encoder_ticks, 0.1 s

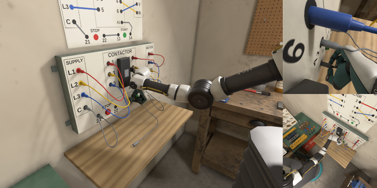R joints 46 20 49 -3 -81 120, 615 -486 121, 58 17 -80, -42 -78 -47, 1, tips 14 35 105, 20 58 107, 6 44 68, -10 42 59, -22 41 54. Torso joints 448. Base. Camera 348 306 549, 23 -88 -41, -97 -25 -2
2576,2273,2605,2015,1132,3410,1,14,35,105,20,58,107,6,44,68,-10,42,59,-22,41,54,448,0,0,2048

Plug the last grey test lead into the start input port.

2566,2277,2633,2021,1113,3407,12,18,28,107,18,66,108,6,43,74,-10,41,63,-21,39,58,448,0,0,2048
